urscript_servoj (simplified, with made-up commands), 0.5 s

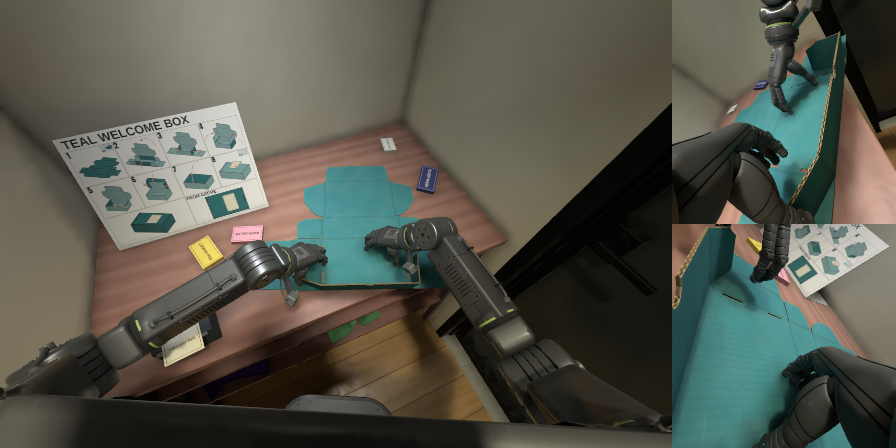R joints 19 19 -30 82 46 -60 -37, 504 -99 835, 0 -1 -100, 55 84 -1, 74, tips 13 -4 105, 18 83 105, 3 81 105, -11 84 102, -23 82 89. L joints 16 37 -50 111 27 -52 14, 426 77 876, 5 -4 -100, -75 65 -6, 61, tips 13 -2 104, 18 -76 105, 3 -76 105, -10 -77 102, -23 -77 91. Torso joints 844. Base. Head 3 54. Camera 122 3 1505, 58 3 -81, 5 -100 0
right: servoj([0.3386, 0.3333, -0.5220, 1.4361, 0.8114, -1.0480, -0.6505])
right: rq_move(21)
right: set_thumb([0.013, -0.004, 0.105])
right: set_index([0.018, 0.083, 0.105])
right: set_middle([0.003, 0.081, 0.105])
right: set_ring([-0.011, 0.084, 0.102])
right: set_little([-0.023, 0.082, 0.089])
left: servoj([0.2812, 0.6424, -0.8718, 1.9357, 0.4641, -0.9100, 0.2427])
left: rq_move(61)
left: set_thumb([0.013, -0.002, 0.104])
left: set_index([0.018, -0.076, 0.105])
left: set_middle([0.003, -0.076, 0.105])
left: set_ring([-0.010, -0.077, 0.102])
left: set_little([-0.023, -0.077, 0.091])
set_torso([0.844])
set_base([0.000, 0.000, 0.0000])
set_head([0.0500, 0.9498])

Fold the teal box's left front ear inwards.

right: servoj([0.3499, 0.3237, -0.5325, 1.4067, 0.8049, -1.0568, -0.6512])
right: rq_move(0)
right: set_index([0.018, 0.083, 0.106])
right: set_middle([0.004, 0.095, 0.104])
right: set_little([-0.024, 0.084, 0.088])
left: servoj([0.5028, 0.4925, -1.0027, 1.7609, 0.6872, -0.9632, -0.0054])
left: rq_move(221)
left: set_thumb([0.015, -0.043, 0.096])
left: set_index([0.017, -0.055, 0.103])
left: set_middle([0.003, -0.065, 0.103])
left: set_ring([-0.010, -0.071, 0.102])
left: set_little([-0.023, -0.072, 0.092])
set_base([0.000, 0.000, 0.0001])
